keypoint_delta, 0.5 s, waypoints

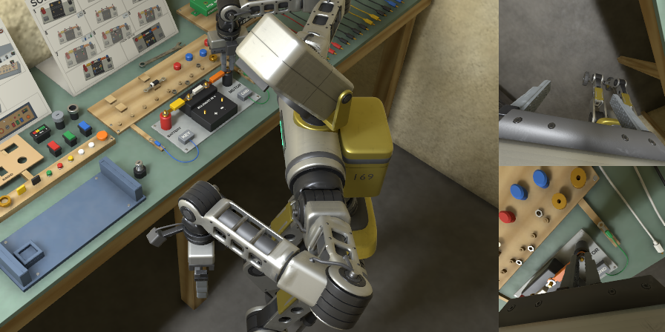R -14 1343 1513, -1 100 0, 96 1 29, 12. L -50 1163 718, 0 100 0, -5 0 100, 110. Base. Camera 2279, 3 76 64, 100 -4 0

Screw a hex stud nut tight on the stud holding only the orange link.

R500499500517500524482500475 L501500500500500499500500499 B499500500
